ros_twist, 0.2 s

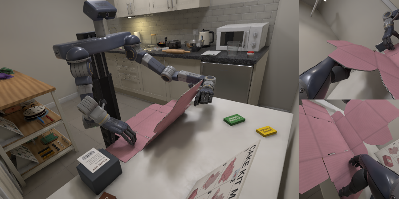R 449 -286 22, 3 1 -100, 83 56 3, 88, tips 15 -5 125, 21 98 125, 4 99 125, -12 99 122, -28 98 106. L 680 40 96, 20 -72 -66, -18 64 -75, 0, tips 33 -78 94, 29 -110 122, 5 -41 64, -10 -38 58, -22 -37 54. Base. Camera 1000 -652 546, -61 65 -45, 76 64 -11

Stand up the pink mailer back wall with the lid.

right_twist: {linear: {x: 0.008, y: -0.090, z: -0.024}, angular: {x: 0.01, y: 0.01, z: -0.52}}
right_gripper: {position: 0.089}
right_thumb: {thumb_x: 0.000, thumb_y: 0.000, thumb_z: 0.000}
right_index: {index_x: 0.000, index_y: 0.000, index_z: 0.000}
right_middle: {middle_x: 0.000, middle_y: 0.000, middle_z: 0.000}
right_ring: {ring_x: 0.000, ring_y: 0.000, ring_z: 0.000}
right_little: {little_x: 0.000, little_y: 0.000, little_z: 0.000}
left_twist: {linear: {x: 0.000, y: 0.000, z: 0.000}, angular: {x: 0.00, y: 0.00, z: 0.00}}
left_gripper: {position: 0.000}
left_thumb: {thumb_x: 0.000, thumb_y: 0.000, thumb_z: 0.000}
left_index: {index_x: 0.000, index_y: 0.000, index_z: 0.000}
left_middle: {middle_x: 0.000, middle_y: 0.000, middle_z: 0.000}
left_ring: {ring_x: 0.000, ring_y: 0.000, ring_z: 0.000}
left_little: {little_x: 0.000, little_y: 0.000, little_z: 0.000}
cmd_vel: {linear: {x: 0.000, y: 0.000}, angular: {z: 0.00}}
